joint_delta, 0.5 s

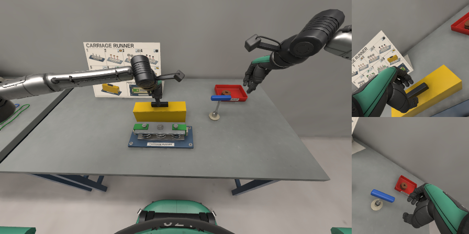R joints 105 70 -89 116 65 -75 58, 525 -267 1019, 0 1 -100, 99 -15 0, 30, tips 15 25 125, 20 70 126, 4 69 125, -13 70 121, -28 71 109. L joints 96 41 -93 110 51 -76 77, 542 89 931, 1 0 -100, -100 -5 -1, 36, tips 15 -21 124, 21 -72 126, 4 -72 125, -13 -73 122, -28 -74 109. Torso joints 239. Base. Camera 139 2 1286, 65 2 -76, 2 -100 0

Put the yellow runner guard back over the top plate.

R500500500500500500500501t500500500r500500500l500500500 L479497491495476514510499t500500500i500500500m500500500r500500500l500500500 B500500500
